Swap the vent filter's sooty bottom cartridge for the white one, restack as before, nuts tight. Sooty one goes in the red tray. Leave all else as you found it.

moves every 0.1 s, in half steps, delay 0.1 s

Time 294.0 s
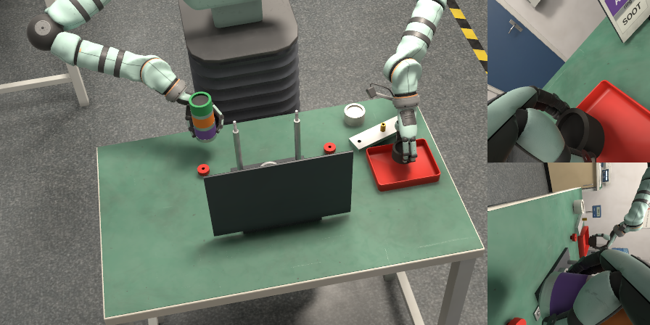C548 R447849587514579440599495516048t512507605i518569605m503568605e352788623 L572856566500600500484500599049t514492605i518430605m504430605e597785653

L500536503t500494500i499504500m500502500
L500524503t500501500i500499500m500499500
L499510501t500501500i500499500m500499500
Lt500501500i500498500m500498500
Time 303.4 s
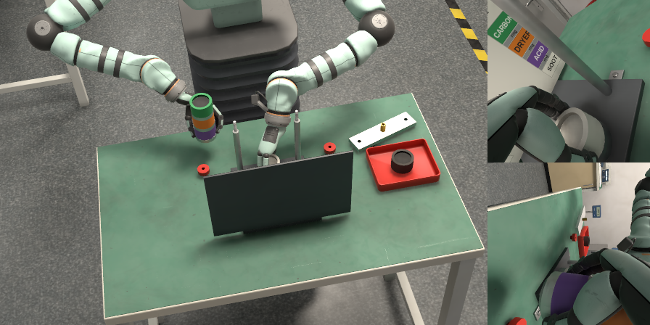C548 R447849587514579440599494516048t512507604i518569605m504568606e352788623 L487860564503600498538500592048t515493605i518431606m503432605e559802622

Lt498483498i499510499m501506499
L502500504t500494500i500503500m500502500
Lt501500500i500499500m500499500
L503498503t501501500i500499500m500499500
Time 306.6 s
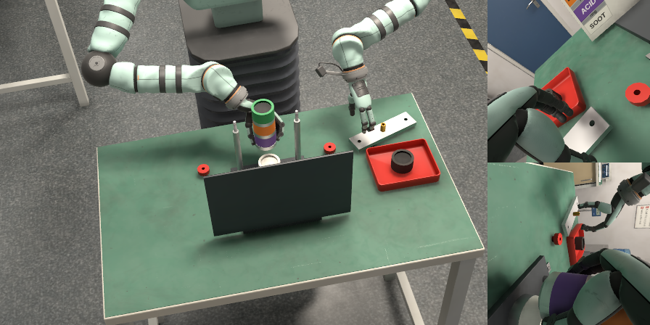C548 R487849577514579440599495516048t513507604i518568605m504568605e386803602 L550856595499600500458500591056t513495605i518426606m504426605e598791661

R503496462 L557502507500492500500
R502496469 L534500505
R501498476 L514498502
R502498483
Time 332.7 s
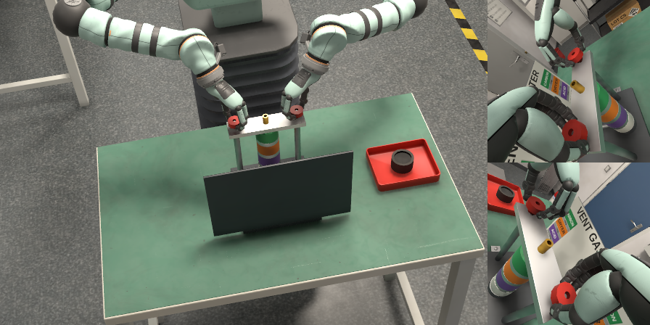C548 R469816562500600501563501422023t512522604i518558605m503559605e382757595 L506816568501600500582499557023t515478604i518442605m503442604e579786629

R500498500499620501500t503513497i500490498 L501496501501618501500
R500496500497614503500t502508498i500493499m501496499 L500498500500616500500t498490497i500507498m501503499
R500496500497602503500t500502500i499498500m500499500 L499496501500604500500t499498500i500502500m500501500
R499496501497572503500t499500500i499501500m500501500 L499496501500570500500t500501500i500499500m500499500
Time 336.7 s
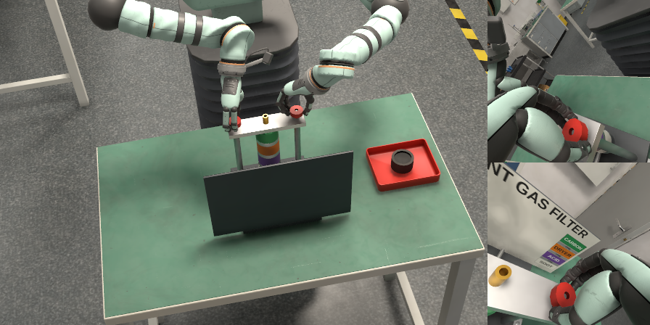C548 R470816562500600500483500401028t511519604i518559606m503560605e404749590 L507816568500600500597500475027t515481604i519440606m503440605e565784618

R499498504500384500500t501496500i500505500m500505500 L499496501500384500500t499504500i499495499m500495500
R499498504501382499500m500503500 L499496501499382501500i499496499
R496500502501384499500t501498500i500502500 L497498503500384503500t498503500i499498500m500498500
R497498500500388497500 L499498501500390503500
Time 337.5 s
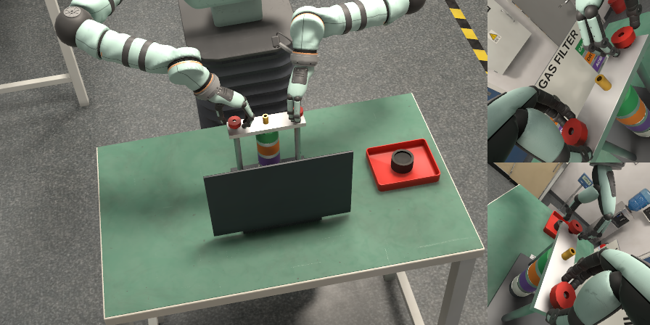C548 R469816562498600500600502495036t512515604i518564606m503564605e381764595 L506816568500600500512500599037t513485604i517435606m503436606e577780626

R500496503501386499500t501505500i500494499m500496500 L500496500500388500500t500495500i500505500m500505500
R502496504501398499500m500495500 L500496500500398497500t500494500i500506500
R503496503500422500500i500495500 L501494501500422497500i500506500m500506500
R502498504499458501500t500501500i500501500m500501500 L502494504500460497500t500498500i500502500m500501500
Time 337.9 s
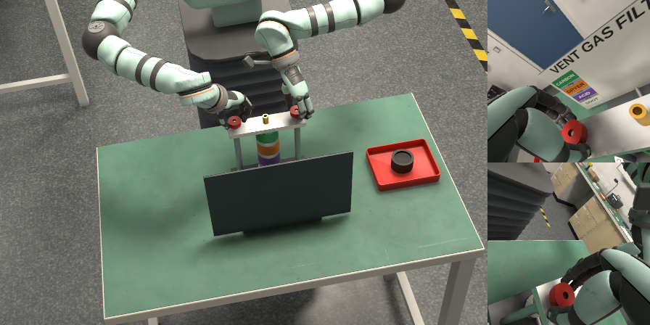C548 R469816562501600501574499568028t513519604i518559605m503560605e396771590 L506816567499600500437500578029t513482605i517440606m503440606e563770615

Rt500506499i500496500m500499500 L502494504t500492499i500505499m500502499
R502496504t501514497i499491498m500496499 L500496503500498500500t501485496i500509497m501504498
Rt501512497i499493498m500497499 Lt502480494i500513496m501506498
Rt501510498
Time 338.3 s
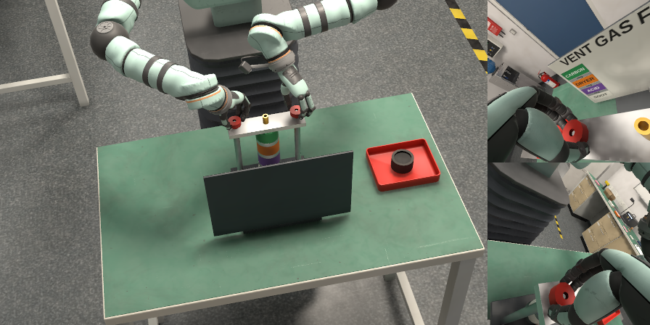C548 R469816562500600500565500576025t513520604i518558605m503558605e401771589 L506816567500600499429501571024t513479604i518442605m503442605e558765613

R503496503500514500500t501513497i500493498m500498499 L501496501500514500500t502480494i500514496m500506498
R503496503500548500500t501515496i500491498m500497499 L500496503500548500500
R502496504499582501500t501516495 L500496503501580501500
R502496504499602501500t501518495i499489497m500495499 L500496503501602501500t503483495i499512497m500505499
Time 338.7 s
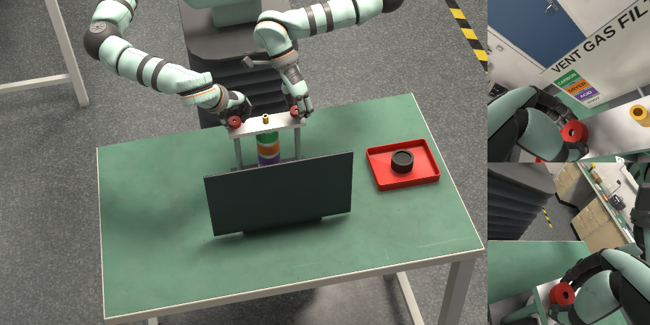C548 R469816562499600500582501557024t513521604i518558605m503558604e397771590 L506816567500600500448500586023t512479604i518443605m503443605e562769614

R503498503500612500500t501519494i499488497e429466523 L502496504500614500500t503488497i499508498m500503499e571564553
R503496503499614499500m500494499 L502496504497616500500
R501496501499612499500t502520494 L500496503497612500500t502490497i499508498
R501496501499608499500 L500496503500608500500t501490498i499509498
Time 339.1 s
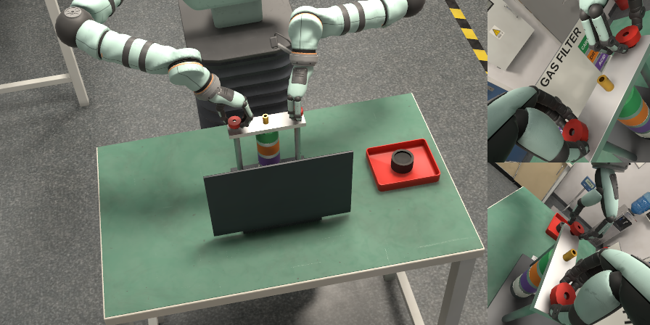C548 R469816562498600500597502478023t512521604i518557605m503558605e382764594 L506816568500600500529500596024t513479604i518442605m503443605e576782625

R501498501499604499500 L500496503500606500500t501488497i499510497
R500498500499610499500 L500496503500610500500t501484496i500513497m501505499e486520495
R500498500499616499500t503517495i499489497 L500496503500614500500t500483495i500514496
R500498500497618500500t503515496i499490497m501494498 L500496503500618500500t500482495m500506499
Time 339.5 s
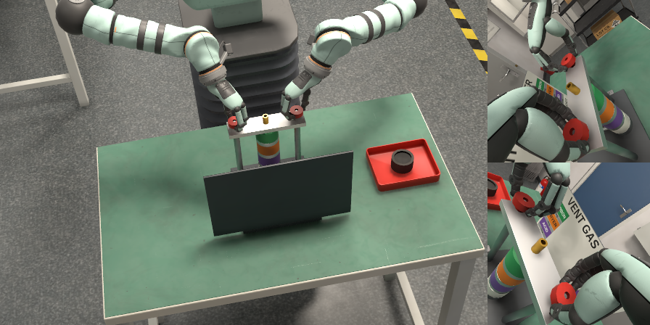C548 R469816562500600501551501414023t512522604i518558605m503558605e384754594 L506816568501600500590499544023t514478604i518442605m503443605e578786628

R500496500499618501500t502512497i499492498m501496499 L500496503500618500500t500487496i499511497m500505498
R499496501499608501500t500505499i500497499m500498499 L500496503500608500500t500495499i500504499m500502499
R500496503497588503500t499500500i500501500m500501500 L500496503500588500500t501501500i500499500m500499500
R500496503500524503500t499499500i500501500 L499496504499522499500t501501500i500499500m500499500
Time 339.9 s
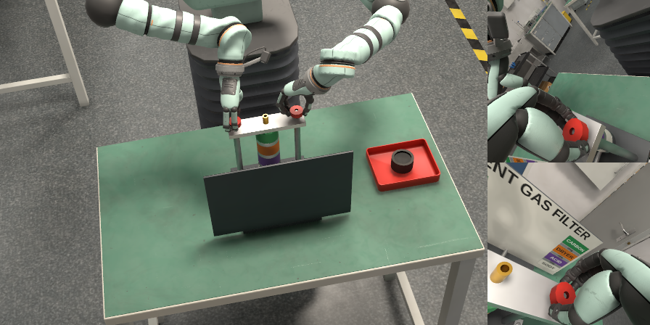C548 R469816562501600500471500404025t512521604i518558605m503559605e404747590 L506816567499600500593501463024t514479604i518441606m503442605e566784619

R500496503500452503500t500499500i500501500m500502500 L499496504499450499500t500502500i500499500m500498500
R499496504500410500500t500498500i500502500m500502500 L499496507500408497500t500502500i500498500m500498500
R497498506501390499500t500495500i500505500m500505500 L499496504500388500500t500505500i500496500m501495500
R497498503500382500500t500495500i500504500 L497498503499380501500t499505500e559508545
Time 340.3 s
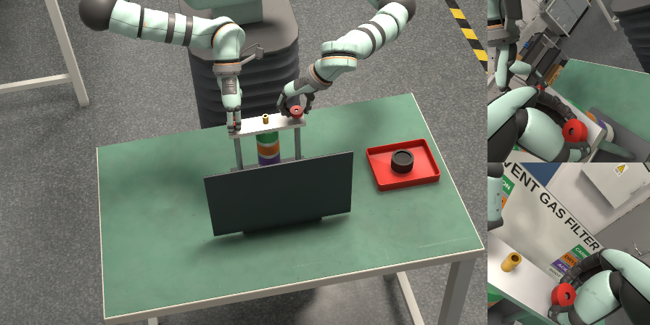C548 R470816562500600501508501400029t512519604i518560605m503561605e399750591 L507816568501600500600499502029t514481604i518438606m503439605e570785621

R497498500500380500500m500503500 L497498503499382501500
R497498500501386499500m500501500 L499496501499388501500m500499500
R499496499500394497500m500499500 L499496501499394501500
R500496497500392497500t501500500m500499500e492548500 L499496501500394503500e485484483
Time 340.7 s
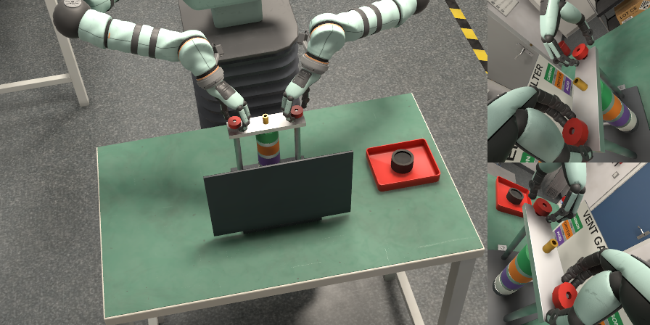C548 R469816562498600501582502442037t512515604i518564605m503565605e382758595 L506816568501600500563499578037t513485604i518435606m504436605e580783628

R499496499501386499500 L499496501500388503500
R499496501501382499500i499500500 L497498500499382501500
R500496500501382496500 L497496500499382499500
R501496501501390496500 L499496501499390499500
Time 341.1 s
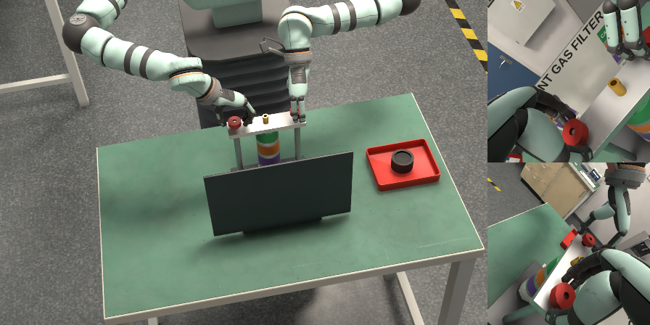C548 R469816562498600500597502524036t513515604i518564605m503564605e385768593 L506816568499600500483499599037t513486604i518435606m504436605e573778622

R502496504500402500500 L500496503500402500500t499499500i500501500
R502496504499434501500t500505500i500495500m500495500 L502494504500434500500t499495500i500506500m500505500
R502496504499474501500 L502494504
R500496506499498501500i500495500m500495500 Lt500495500i500506500m500505500
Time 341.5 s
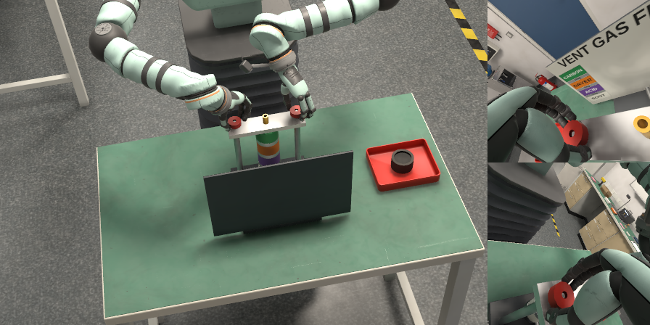C548 R469816562501600500567499574032t513517604i517561605m503562605e400772589 L506816567500600499431500572032t512483604i518439606m504438605e560766613

R499496504499506501500t500499500i500499500m500499500 L500498503501506499500t500499500i500502500m499500500
R500498503499526501500t501505499i500498499m500499499 L500498503500526500500t500494499i500504499m500500499
R500498503500554500500t501513498i500494499m500498499 L500498503500554500500t501488497i499507498m500502499
R500498503500582500500t502517496i500491498m500496499 L502498504500582500500
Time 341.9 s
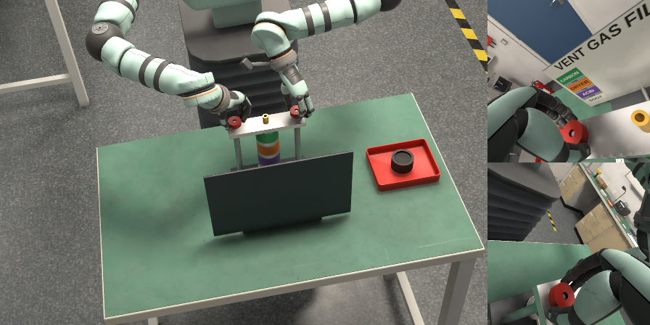C548 R469816562500600500577500564027t512518604i517558605m503559605e398772589 L506816567500600500441500581026t513481604i518442605m503441605e561767614

R503498503499604501500t501513497i500493498m500497499 L503498506500604500500t500488497i500507498m500503499
R503498503499612501500t502514497i499490498m500495499e437462523 L504498504500612500500t500487496i500509497m500503499
R503498503499612499500t502515496i499489497m501494499 L506498503499614501500t500485496i500511497m500504499
R501498501499610499500t502518495i499487497 L504496501499612501500t500484496i499512497m500505499
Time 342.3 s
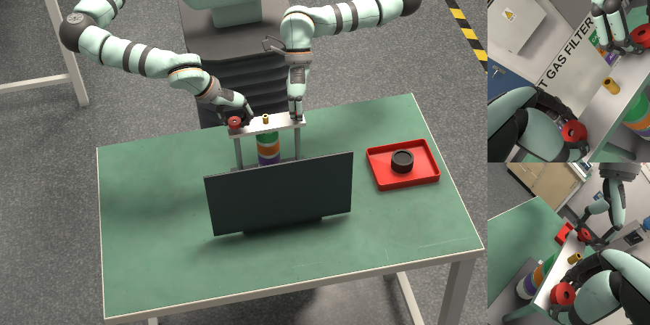C548 R469816562498600500600502492024t512521604i518558605m503558605e383767594 L506816568501600501514499599024t514479604i518442605m503441604e574779623

R501498501500606497500m501494498 L503496500499608501500t499483495i499514496m500507498e521526525
R501498501499606499500 L503496500499606501500
R500498500500610500500 L503496500499610501500
R500498500499616501500t504516496i499488497m500493498 L504498498500616500500
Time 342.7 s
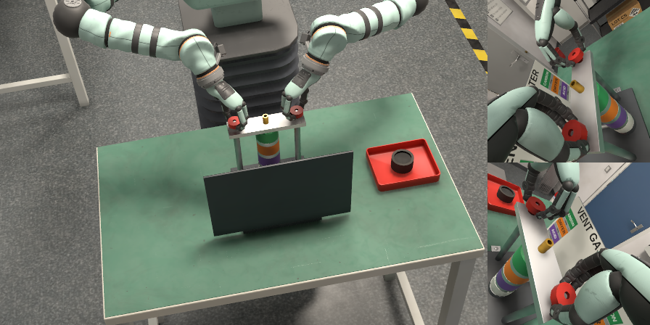C548 R469816562500600501563501422023t511522604i518557605m504558605e382757595 L506816568501600500582499557023t514478604i518443605m503442604e579784629

R500498500499620501500t504514496i499489497 L501496499500618500500
R500498500497616503500t502509498i499492498m500496499 L501496499501616501500t499488497i500509498m501504499
R500498500499602504500t500502500i500498500m500499500 L501496499501604501500t500497500i500502500m500501500
R499496501499570504500t499499500i500501500m500501500 L500496500499572501500t500501500i500499500m500499500
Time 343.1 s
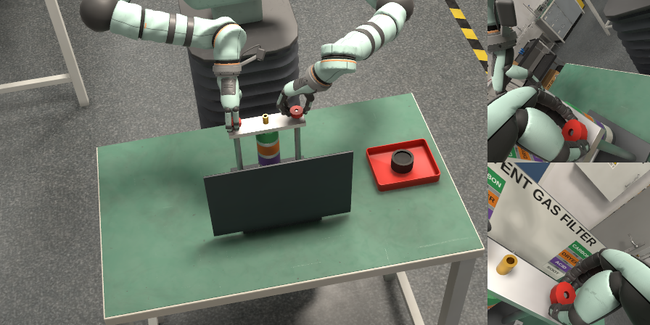C548 R470816562501600500482500402024t512521604i518558605m503558605e400751590 L507816568500600500597500475023t514478604i518442605m503442605e569784621

R500496503500502503500t499499500m500502500 L499496501500502500500t500502500i499499500m500499500
R499498504501438501500t499499500i500502500m500502500 L497496503501436499500t499502500i500499500m500498500
R496498504500402500500t500498500i500503500m500503500 L497496503499400499500t499502500i500499500m500498500e563524543
R496496504500386500500t500495500i500505500m500505500e400548518 L497496503499386499500t500504500i500497500m500496500
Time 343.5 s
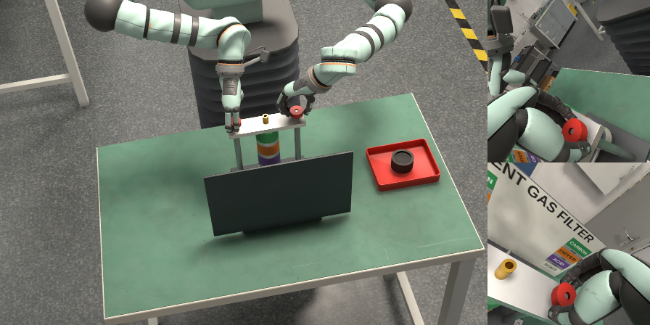C548 R470816562500600501494501400028t512519605i518560606m503561605e402750590 L507816568501600500599499487028t515481604i518439606m503439605e568784620

R497496503500382500500 L499498501499382501500i499498499
R499496501500382500500t501497500m500502500 L499496501499384504500t500502500m500499500
R499498499500388500500 L499496501499390504500t499502500i500499500
R499498499500392497500m500499500 L499496501499394501500m501500500e497484494
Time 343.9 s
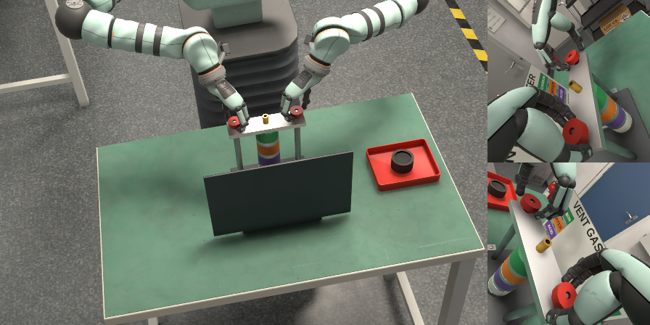C548 R469816562498600501573502431037t512515604i518564606m503565605e383758594 L506816568501600500573500568034t514484604i517437605m503436605e580783628

R499496499500390497500e499556499 L499498501500392500500m500499500
R499496499501386499500 L497496500500386500500t499501500
R499498501503382497500 L497498500500382500500
R501496501501382499500t500502500i500497500m500498500 L500496500500382500500t499498500i500503500m500502500
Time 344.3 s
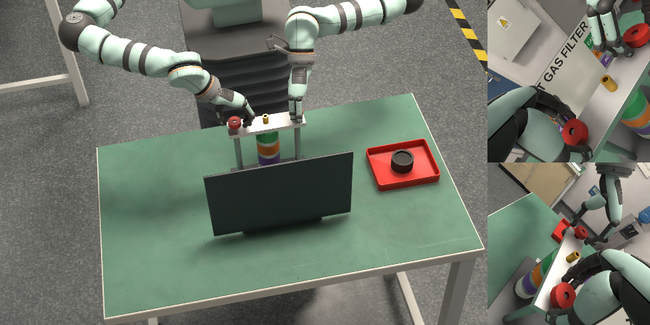C548 R469816562498600500600502508036t512515604i518564606m503564605e382768594 L506816568500600501499499600036t513485604i518436605m503436605e576779624

R501496501501392499500t500505500i500494500m500495500 L501496501499392499500t499495500i500505500m500505500
R503496503500408500500m500495500 L501494501499410499500i500505500
R502496504497444500500t500505500i500496500m500495500 L503494503499444499500t500496500i500504500m500505500
R502496504499480501500t500503500i500497500m500499500 L502494504t500499500i500501500m501500500
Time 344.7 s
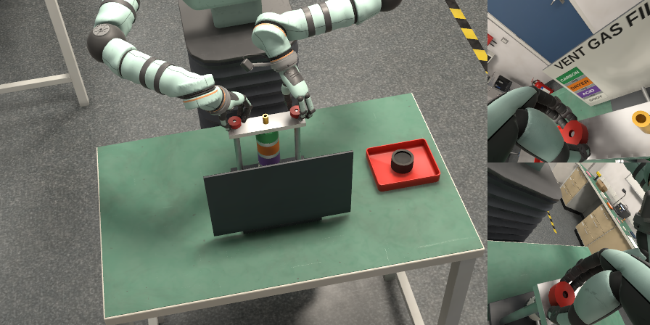C548 R469816562500600500568499573028t512518605i518559606m503559605e399773589 L506816567499600499433500574028t512482604i518441605m503440605e561767614

Rt501508498i500494498m500498499 L499496504501496499500t501492499i500505499m500501500
Rt501516496i499489497m500496499 L500496503t501489498i500507498m500501499
R500496503t502520494i499488496m500495498 Lt501493498i500506498
R500496503500504500500 L500496503500504500500t501491498i499508498m500503499
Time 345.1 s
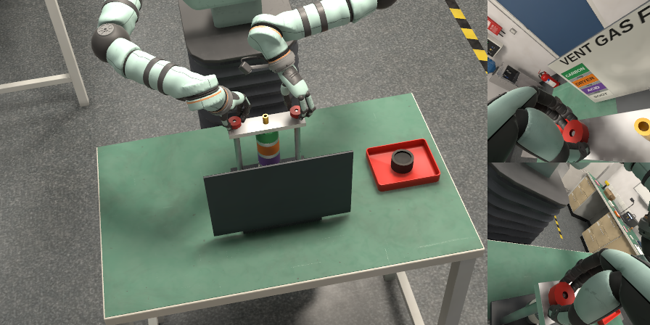C548 R469816562500600500565500576024t513520604i518557605m503557605e401772589 L506816567500600500429500570025t513480604i518442605m503441605e558764612

R502496504499534501500t502520494i500486496m500495498 L500496503500534500500t501490498
R500496506499570501500 L500496506500570500500t501489498i499508498m500503500
R500496506500596500500 L502496507500596500500t501487497i500509498
R502496504500610500500t503518495i499488497e421476525 L503498506500610500500t499486496i500510497m500504499
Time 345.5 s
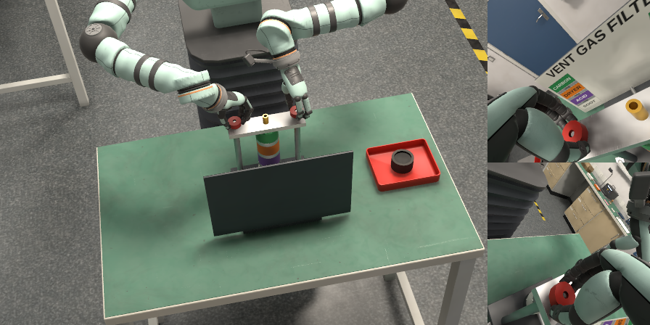C548 R469817562499600500588501548023t511521604i519557605m503556604e394773590 L506816567500600500458500591024t514479604i518443605m503442605e564770615

R502496504497614500500t504515496i499490497m501497499 L503498506499614501500t499484496i500512497
R502496504497614500500t504512498i499492498m500498500 L504498504499614501500t499482494i499513496m501506498
R502496504499610499500t504509498i499494498m500499500 L503498503499612501500t499482495
R502496504499608499500t505508499i499494499 L504498501499610501500t499483495
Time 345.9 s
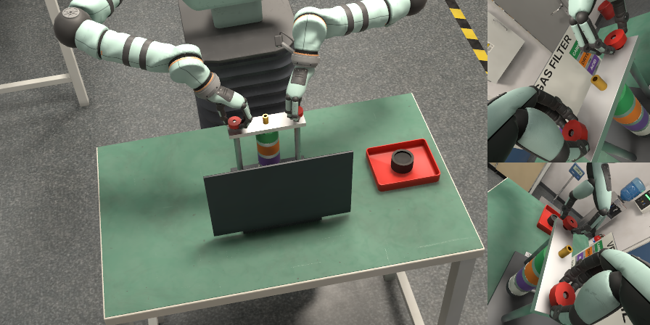C548 R469816562498600500594501466024t510521604i519557605m503557605e381764595 L506816568501600500540499592022t514478604i518443605m503442605e578781626

R502498504499612499500t505506499i499495499 L504496501500612500500m500506498
R501496501499616499500i499494499 L504498501500616500500e473520482
R501496501499618501500 L503498500500618503500t498486496i499510498m500505499
R501498501499618501500t503506499i499492498 L503496500500618503500t498488497i499509498m500504499
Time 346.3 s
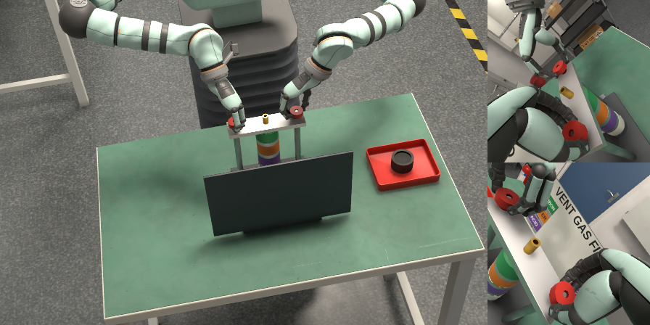C548 R469816562500600501536501407024t513521604i518559606m503558605e386757593 L506817568501600500596499530022t514478604i518443605m503443605e578785627

R501496501497610503500t501503499i500496499m500499499 L503496500500610500500t499494499i500505499m500502500
R501496501497598503500t499500500i501500500m500501500 L500498500500598500500t500501500i500501500m500500499
R501496501497544503500t500499500i500501500 L499496501500546500500i500500499m500499500
R500496503499472501500t500499500i500502500m500502500 L499496501500472500500t499502500i500499500m500499500
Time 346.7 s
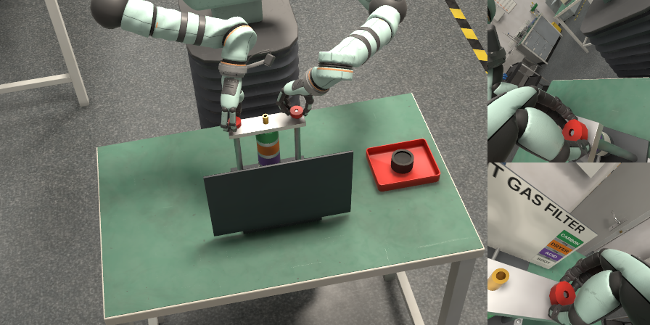C548 R470816562500600500464500407026t512520604i519559606m503559605e406748590 L506816568499600500590500457025t515480604i518442606m503442605e564783617

R499496504500420500500t501498500i500503500m500502500 L499498501499418499500t499502500i500498500m500498500
R499496504500394500500t500497500i500504500m500504500 L499498504499394499500t500503500i500498500m500497500
R497498503500384500500t500495500i500504500m500505500 L500496503500384500500t499505500i499496500m500495500
R497498503500382500500m500503500 L499496501500382503500e548494537
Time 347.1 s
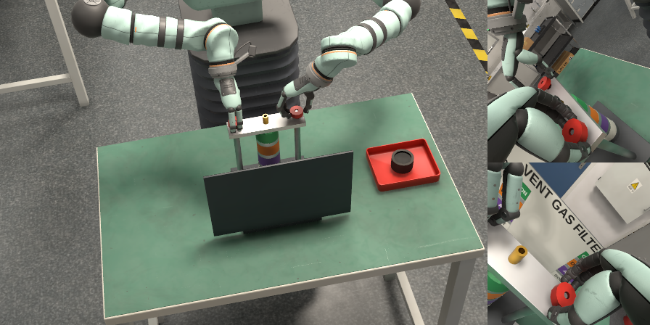C548 R470816562499600501525501403032t512518604i518563606m503562605e394755591 L507817568502600500598499518030t514482604i518439605m503438605e573785623

R499498501500384500500t501498500i499501500 L497498503500384503500i500498500m500498500
R499498499501388499500m501499500 L497498503499390501500t499501500
R499498499501392499500 L499496501499392501500
R499496499501390499500 L499496499499388501500
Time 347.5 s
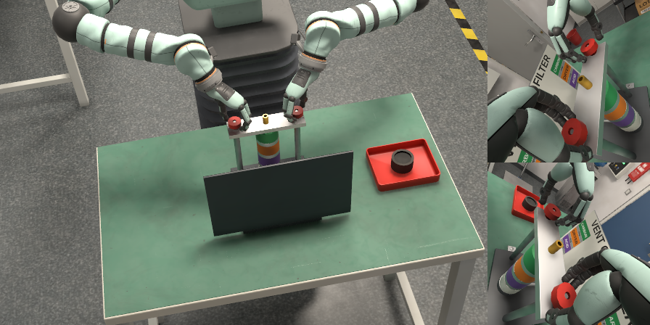C548 R469816562498600500589502455037t513515604i518565606m503564605e380761595 L506817568501600500551499586036t513485604i518436605m503435605e580781628

R500496500503388497500t500505500i500495500m500496500 L499498499499386501500t499495500i500505500m500504500
R500498503503384497500i500494500m500495500 L500496500499384501500m500505500
R500498503500386497500t500505500i500494500 L500496500500388500500t500495500i500505500m500505500
R500496503499396499500t500501500i500498500m499500500 L501496501501398499500t501500500i500501500m501500500
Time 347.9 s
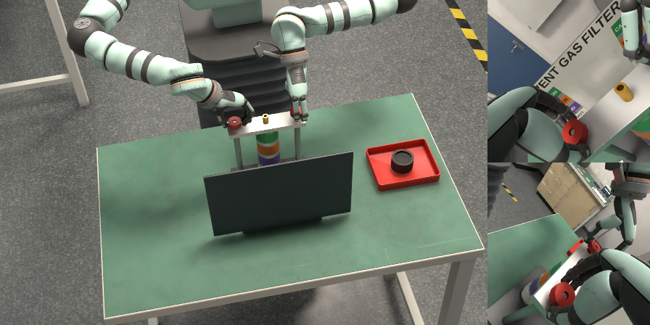C548 R469817562499600500593500538029t513518604i517560606m504560605e387770592 L506817568499600500469500595029t512482604i518440605m503439605e571774620

R502496504500434500500t500506499i500496499m500499500 L501494501500434497500t501493499i500504499m500501500
R502496504500508503500t501513497i500491497m500497499 L500494503499506499500t501486497i499509498m500503499
R502496504500570503500t501519494i500486496m500494498 L500496506500568500500t502481495i499511497m500505498
R502496504499602501500m500495498e423482523 L502498507501602499500i499511497
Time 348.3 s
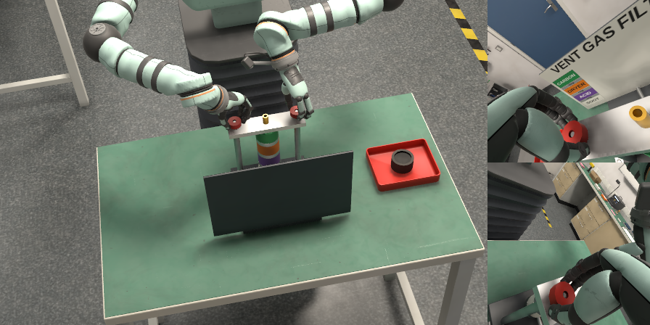C548 R469817561499600500582500557025t512521604i518558605m503559605e396772590 L506817567499600500448500586024t513479604i518443605m503441605e562767614

R502496504497614500500t503519494i499486496m500494498 L503496506500614500500t500483495m500504499
R502496504497616500500t505518495 L504496504499616501500i500512496
R502496504499612499500 L506496503497614500500e548536545
R502496504499608499500m501495499 L504496501497610500500t499485495
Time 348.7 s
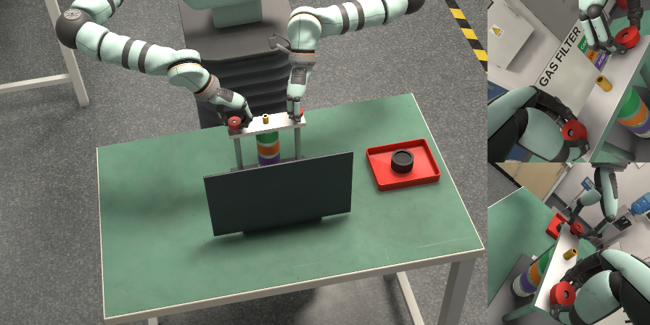C548 R469817562498600500598502478023t511522604i518558605m503558604e382765595 L506817568500600501528499596022t514477604i518442605m503441605e577779625

R502496504499606499500 L503496500499606501500
R503496503499610499500 L504496498500610500500
R503496503499616499500 L504496498500616500500
R503496503497618500500t505516495 L503496500499618501500
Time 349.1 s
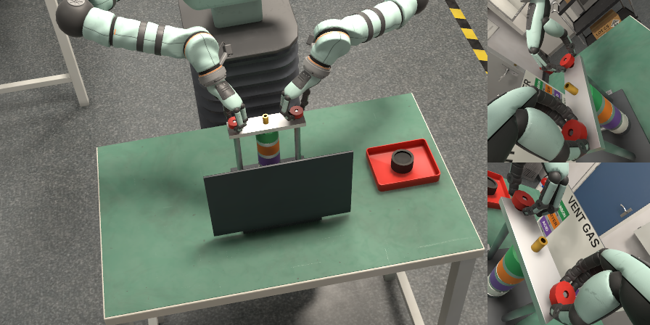C548 R469817562499600501550502414023t512522604i518558605m503558605e384756594 L506817568502600500590498544022t515478604i518443605m503442605e579783628

R501496501497618500500t504513497i499490498m500496499 L503496500500618503500t498488497i499509498m501503499
R501496501497608500500t501505499i500496499m500499499 L501496499500608503500t499495499i500503499m500501499
R501496501496586502500t499500500i500501500m500501500 L500496500499588501500t500501500i500499500m500499500
R501496501497522500500t500499500m500502500 L499496501499524501500t500501500i500499500
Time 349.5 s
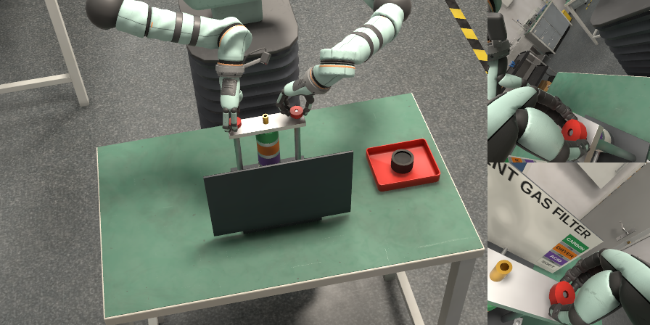C548 R469817562500600501471501404024t511521604i518559605m503558605e403749590 L507817568500600500593500464024t515478604i518442605m503441604e567783619

R500496503500454500500t501499500i500502500m500502500 L497496500500452500500t500502500i500499500m500498500
R499496504500410500500t501499500i500503500m500502500 L497496503500408500500t500502500i500498500m500498500e559520539
R499496504500390500500t500495500i500505500m500504500 L499496501500390500500t500504500i500497500m500496500
R497498503500384500500t501495500i500503500 L499496501499382501500t500503500m500497500
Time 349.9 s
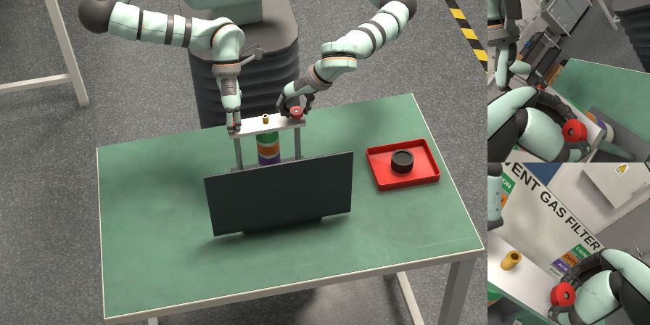C548 R470817562499600501509501400029t512519604i518562605m503561605e398751590 L507817568501600500600499502029t515481604i519439605m503439605e571784622

R497498503500382497500 L499496501499382501500t500503500m500499500e543490533
R497498503500386497500 L499496501499390501500t499502500
R497496500500394497500 L499496501499394501500t499502500i499499500m500500501
R500496500501394499500e494544500 L499496501499392501500
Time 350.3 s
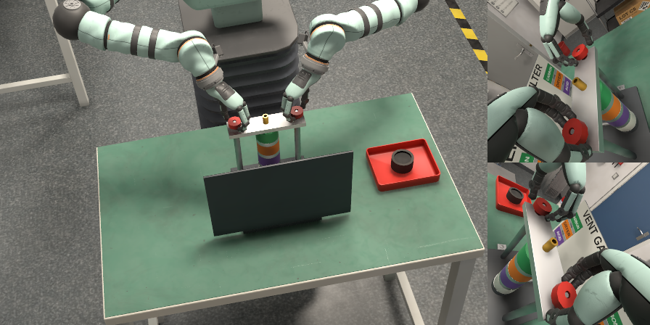C548 R469817562498600500582502443036t513515604i518564605m503564605e381759595 L506817568501600500564499577034t514484604i518437605m503437605e580781628

R501496499501388499500 L497498500500388503500t499501500
R500498500503382497500 L499498499499382501500
R500498503503380497500t500501500 L500496500500380500500m500501499
R502496504501388499500t500505500i500495500m500496500 L500494500500390500500t499495500i500504500m500506499
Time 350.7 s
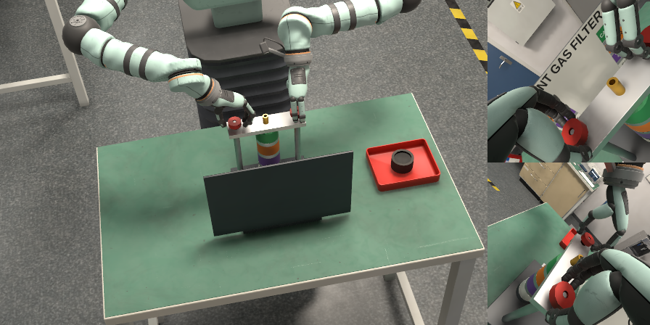C548 R469817561499600500597501523037t513515604i518564605m503564605e385769593 L506817568499600500483500599035t513485604i518437605m503436606e574776622

R502494504499402499500 L501494501499402499500
R502496504500432500500t500505500i500495500m500496500 L502494504500432497500i500504500
R502496504499470501500t501500500i499499500m500501500 L502494504500470497500t500501500i500499500m500499500
Rt500505499i499496499m500499500 Lt501494499i500503500m501500500
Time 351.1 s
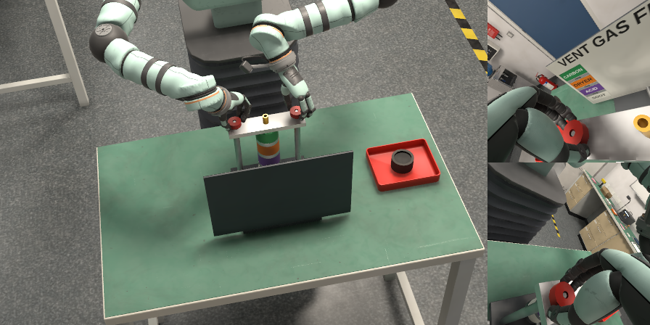C548 R469817561501600501566499575028t513519604i518559605m503560605e400772589 L506816567500600499430500571027t512482604i518441605m503442605e559764613

Rt500512497i499493498m500497499 Lt502487497i500507498m501503499
Rt500509499i500495499m500498500 Lt502481495i500511497m500506498
Rt500508499i500495499m500498500 Li500510497
R503496503500508500500t501512497i500492498m500497499 L501498501500508500500t502480494i499512497m500505499
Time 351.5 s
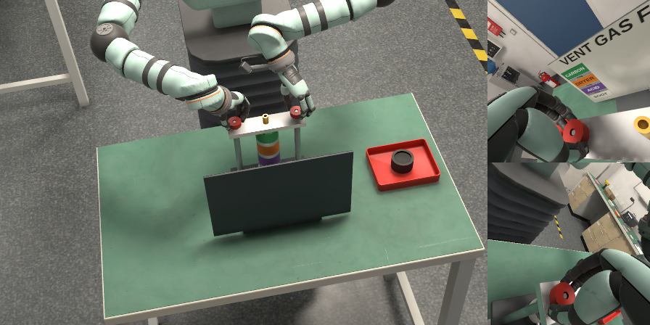C548 R469816562500600500565500576025t513520604i518558605m503559605e401772589 L506816568500600500429501571023t512479604i518442605m503443604e558763612

R504498504500540500500t501516495i500489497m500496498 L500498500501540501500t503477492i499513496
R504498504499576501500t501518495 L499498501501574501500t503475491i499516495m501507498
R503496503499600501500t502521493i499488496m501496499 L500498503499600501500
R503498503500612500500t502522493e423472526 L500498503499614501500m501508497
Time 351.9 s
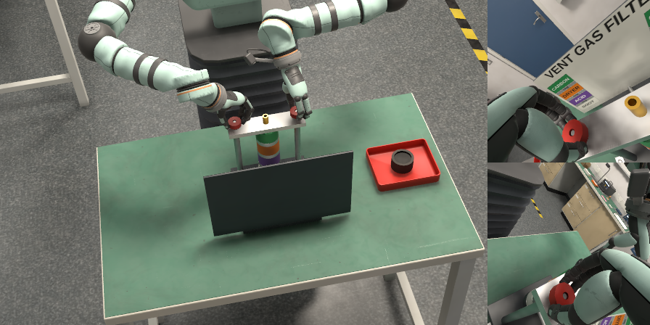C548 R469817562499600499590502544024t513520604i518556605m503557604e393772591 L506817568500600501461499592023t511478604i517442605m503443604e565770616

R503498503499614499500t503525492i499486496m500495499 L500498503500616500500
R501498501499612499500t503525491 L501498501500614500500t504478493i500514496m500507498
R501498501500610497500t504527490i499484495m500493498 L501498501499610501500t503481494i500513497
R501498501500608497500t504523493i499487496m500494499 L500498503499608501500t502483496i500511498m500505499
